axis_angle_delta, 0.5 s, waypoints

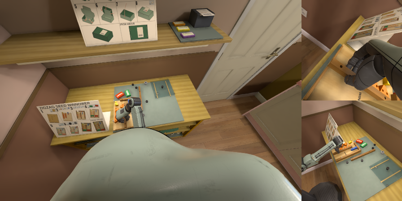R 488 72 56, 3 -1 -100, 16 99 -1, 12, tips 19 38 149, 30 69 150, 8 69 150, -14 52 67. Base. Head -20 57. Camera 96 -25 876, 52 -19 -84, -34 -94 0

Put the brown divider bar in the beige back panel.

position: 0.2 -0.1 1.6; rotation: -0.80 0.21 -0.56 0.9; gripper: 1.5; thumb: 0.0 -0.1 0.0; index: 0.0 0.1 0.0; middle: 0.0 0.2 0.0; ring: 0.0 0.0 0.0
base: 0.0 0.0 0.0
